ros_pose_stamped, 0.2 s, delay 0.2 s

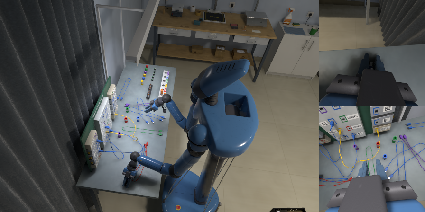R 467 -311 250, 71 1 -71, 1 -100 0, 26. L 520 264 23, 19 69 -70, 97 -26 0, 21. Base. Camera 240 1045 1686, 6 -70 -71, -99 -14 5
right_pose: {position: {x: 0.4674, y: -0.3108, z: 0.2500}, orientation: {x: -0.924, y: -0.002, z: -0.383, w: 0.003}}
right_gripper: {position: 0.0257}
left_pose: {position: {x: 0.5202, y: 0.2636, z: 0.0229}, orientation: {x: -0.732, y: -0.563, z: -0.306, w: 0.233}}
left_gripper: {position: 0.0207}
base: {forward: 0.0000, left: 0.0000, turn_left: 0.000}

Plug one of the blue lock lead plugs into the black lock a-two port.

right_pose: {position: {x: 0.4674, y: -0.3109, z: 0.2497}, orientation: {x: -0.924, y: -0.002, z: -0.383, w: 0.003}}
left_pose: {position: {x: 0.5168, y: 0.2516, z: 0.0192}, orientation: {x: -0.732, y: -0.563, z: -0.306, w: 0.232}}
base: {forward: 0.0001, left: 0.0000, turn_left: 0.000}
